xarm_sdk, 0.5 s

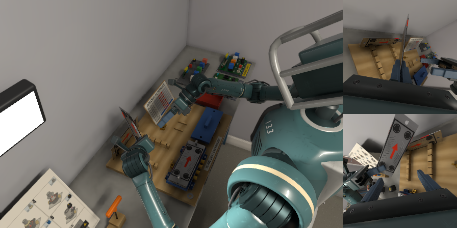R 494 25 214, 33 69 -65, 40 -72 -56, 91. L 511 144 195, 55 -65 -53, -40 -75 52, 3. Base. Camera 69 565 946, 41 -57 -71, -80 -60 2
right.set_servo_cartesian([494.3, 24.6, 214.4, -138.9, -31.1, 4.8])
right.set_gripper_position(705)
left.set_servo_cartesian([510.5, 144.3, 194.6, 135.1, -42.1, 6.1])
left.set_gripper_position(24)
base.move(0.0, 0.0, 0.0)

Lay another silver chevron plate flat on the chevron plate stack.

right.set_servo_cartesian([514.9, 62.4, 222.8, -132.6, -22.6, -18.2])
left.set_servo_cartesian([477.4, 139.1, 201.4, 128.6, -32.1, 27.4])
left.set_gripper_position(1)
base.move(-0.1, 0.1, 0.0)
